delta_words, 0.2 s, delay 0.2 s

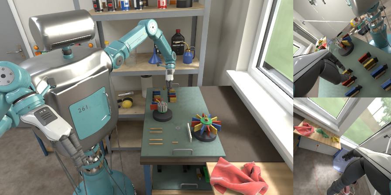R -224 363 340, 0 100 0, 81 0 -58, 96, tips 15 -12 123, 21 106 124, 4 106 125. L 115 641 1150, -1 100 -2, 4 2 100, 6, tips 15 -31 124, 15 -62 126, 7 -44 74. Base. Camera 1541, -3 52 85, 100 6 0

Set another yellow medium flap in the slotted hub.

R tipaway 0 L right 38 down 24 away 62 tipaway 1 tipright 1 close 1t500500500i500500500m500500500 B500500500
